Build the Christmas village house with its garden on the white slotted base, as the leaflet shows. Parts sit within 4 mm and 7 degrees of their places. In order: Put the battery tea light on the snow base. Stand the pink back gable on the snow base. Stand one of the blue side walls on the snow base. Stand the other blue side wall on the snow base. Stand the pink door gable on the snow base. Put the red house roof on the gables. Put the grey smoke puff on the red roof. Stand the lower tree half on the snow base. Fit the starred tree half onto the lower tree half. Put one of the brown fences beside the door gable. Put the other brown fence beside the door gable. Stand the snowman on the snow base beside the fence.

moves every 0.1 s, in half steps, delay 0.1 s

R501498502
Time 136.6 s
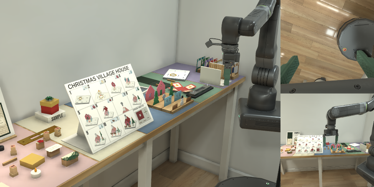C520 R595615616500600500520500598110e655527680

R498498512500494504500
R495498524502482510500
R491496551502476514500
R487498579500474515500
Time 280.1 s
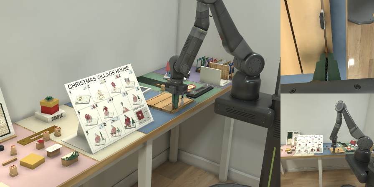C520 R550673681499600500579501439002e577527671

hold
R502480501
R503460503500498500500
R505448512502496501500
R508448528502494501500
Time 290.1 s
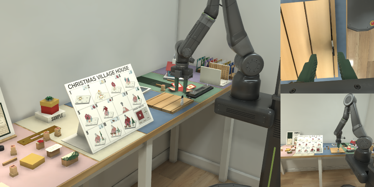C520 R557657697500600500580500439038e595515683

hold
hold
hold
R502500504
hold
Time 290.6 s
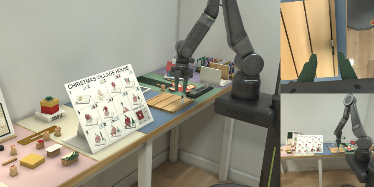C520 R557657697500600500579500439038e595515683

hold
R502500501
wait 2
R511512494
R516526487500500500489
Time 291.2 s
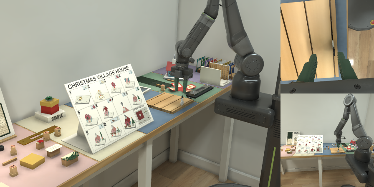C520 R558658697500600500579500439038e594515683

R515538489
R511542494500500500481
R505534497
R503522500500500500497
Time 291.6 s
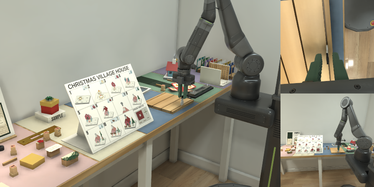C520 R560667695500600500579500439019e585520681

R502514501
R502508501
hold
hold
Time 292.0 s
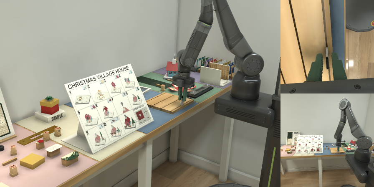C520 R560669695500600500579500439016e583522681

R500500500500500500484
hold
hold
hold
R503480500
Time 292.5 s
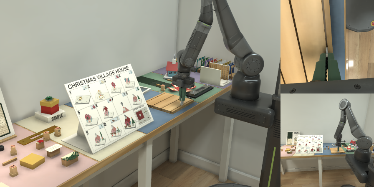C520 R560669695500600500579500439003e582522681

R503462503
R505458515500496503500
R507462532500492503500
R510468562502492501500
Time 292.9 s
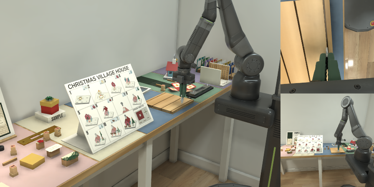C520 R561662697499600500581501441003e592516684

R513472588503492503500
R516476604503492503500
R518480608503492503500
R519484609502492501500
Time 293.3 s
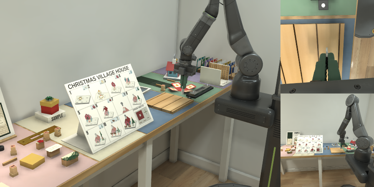C520 R563656713497600501584503445003e597514692

R519486609503494500500
R519490609503496500500
R518494608503494503500
R519498609503494503500
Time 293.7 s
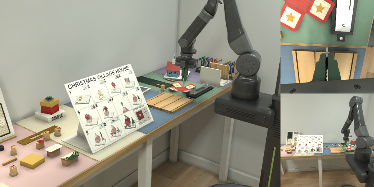C520 R567653740496600501586504450003e601514708

R519498609503496500500
R519500609503496500500
R516500609502494501500
R518502608502494501500
